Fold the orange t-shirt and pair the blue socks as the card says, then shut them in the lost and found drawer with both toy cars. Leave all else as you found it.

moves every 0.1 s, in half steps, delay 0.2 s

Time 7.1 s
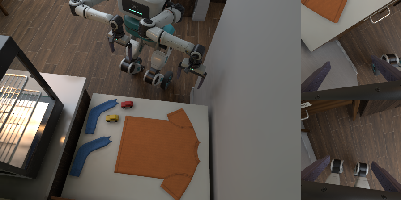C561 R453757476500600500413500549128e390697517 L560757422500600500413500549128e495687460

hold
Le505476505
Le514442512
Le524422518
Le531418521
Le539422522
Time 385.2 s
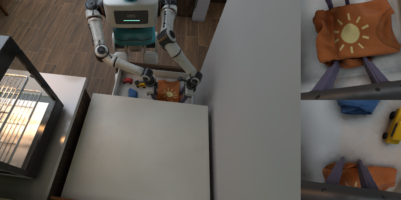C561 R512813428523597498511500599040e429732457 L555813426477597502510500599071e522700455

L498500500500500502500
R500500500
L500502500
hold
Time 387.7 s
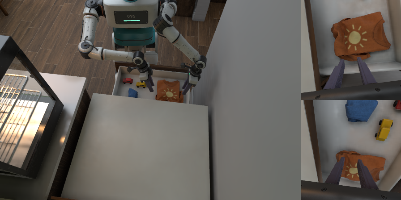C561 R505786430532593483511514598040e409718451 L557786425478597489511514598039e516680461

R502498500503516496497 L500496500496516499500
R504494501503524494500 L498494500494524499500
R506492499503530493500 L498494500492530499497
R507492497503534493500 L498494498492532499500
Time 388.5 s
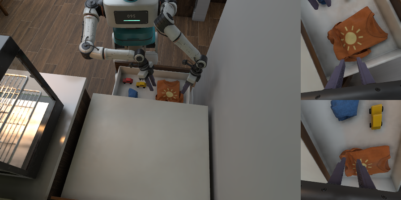C561 R507784429532592476544508589033e410719451 L556784425476596488542521588036e517678461

R509496494503532493497 L495496495492534499500
R510496492503534494500 L495496495493532497500
R510496492503534494500 L495496495493532497500
R510496492503534493500 L493496495492532499500
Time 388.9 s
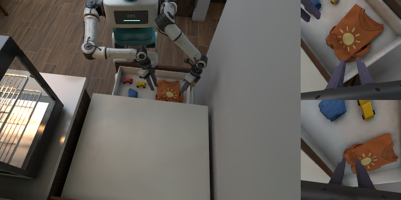C561 R509783428530591470565504576030e413720452 L555783423475596489563525574033e518676462

R512498492503532493496 L493498495492532499496
R512498492503532493500 L495498493493532497500
R512498492506532489500 L495500493491530496495
R514500490509532485500 L493500493487530493500
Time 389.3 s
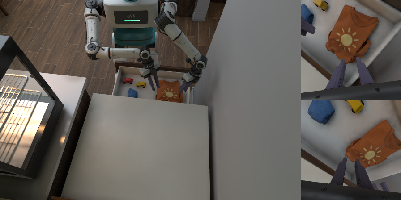C561 R511782426526590465582498557026e418722452 L554783422475596489580527554033e518676462

R518502489509530483496 L491500492485528491500
R523500486509528483500 L488500490485526491500e488486510
R523500484511528484500e516504503 L486500487485526491496
R524500482512530482500e511506504 L486500487485528491500
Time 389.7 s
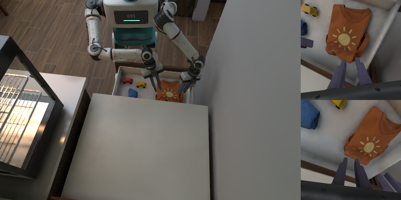C561 R515782424528589465592485535022e421725453 L552783420477596486591526533028e517674463

R522498482512530482496 L486500487486528489500
R522500482512530482500 L486500487485528491500
R520500481512528482500 L487500485485528491500e499486508
R517500483509526483500 L487500483485526491500e502484509
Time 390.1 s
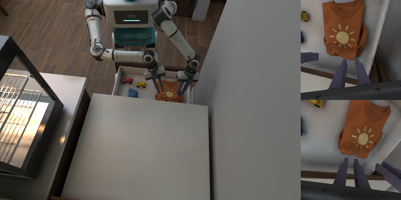C561 R520782419532588466595469508018e425727455 L549783417481596479597521507024e513672465

R514500482507524485500 L487502481487522492497
R508510479504516491500 L492510478491512496500
R502522476 L495520475494504499500
R499534471496502501500 L497534473496500501500
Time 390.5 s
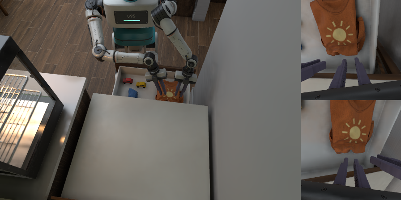C561 R523783415536587466591459490018e426730456 L546783413482595473598515490024e514670466

R495540471 L497540473
R494534477 L501534476
R495524485498500500500 L501524482498498500500
R498512491 L501512492
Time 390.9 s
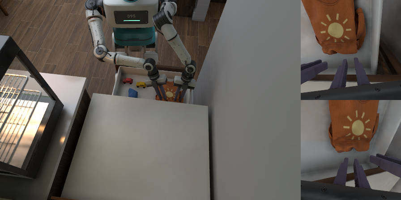C561 R523790410535587464591459490018e428732457 L546790408482594471598516489021e515675463

L500504498498500500500
hold
hold
hold
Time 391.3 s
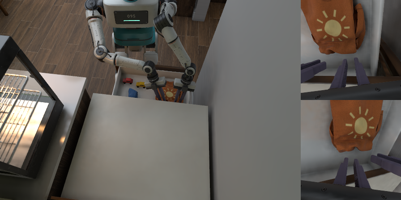C561 R522792408535586463591459490018e427733457 L546793406482594470598516489021e517678461

R500504498 L498504498
R501508494 L499508494
R499510494 L499510494
R499508494 L499508494
R499508494498502500500 L499508494498500500500
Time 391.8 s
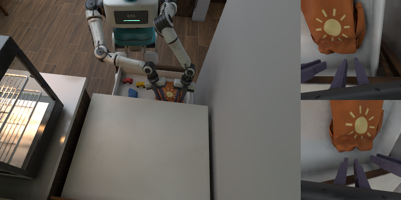C561 R523793407535586463591459491018e428734457 L546794405482594470598516489021e517679461

R499510494 L499510494
R499510494 L499510494
R499510494 L499510494
R499510496 L499510494
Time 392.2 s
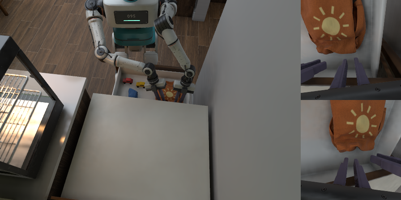C561 R522795406535586462591459490018e428734458 L546796404482593469598515489021e517680460

R499510496 L499510496498500502500
R501510494 L499510496
R501510494 L501510496
R499510496 L501510494
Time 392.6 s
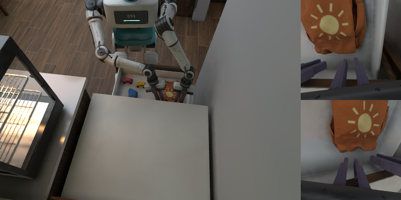C561 R522798405535586462591459490018e429735458 L546798403481593468598516489021e518682459

R498510498 L501510494
R499510496 L499510496
R501510496 L499510496
R500510498 L499510496
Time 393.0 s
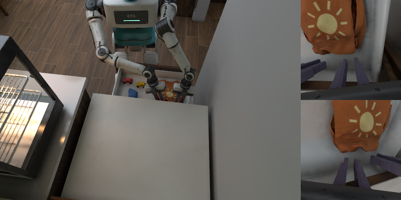C561 R522800404535586462591459490018e429736459 L546800402481593468598516489021e519684459

R500512498 L501510496
R501512496498500502500 L500512498
R501510496 L500512498498500500500e496512497
R500510498 L500512498
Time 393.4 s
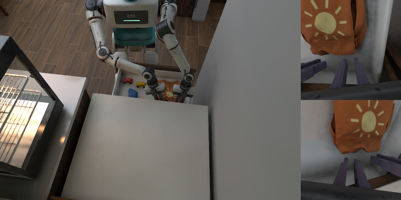C561 R522802403534586462591459490018e430737459 L546803401481593468598516489021e520686458

R498512498 L498510498
R498512498 L499510496
R498510498 L500510498e496514497
R500510498 L500512498e494516497
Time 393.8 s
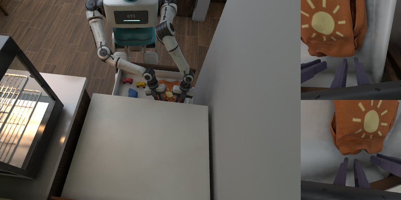C561 R522805403534586462591459491018e431738460 L545805400482593467598516489021e519689457

R500512498 L498512498e496514497
R500512498 L500510498e496514497
R500512500 L500512498e494514499
R500510500 L500510498e494514499
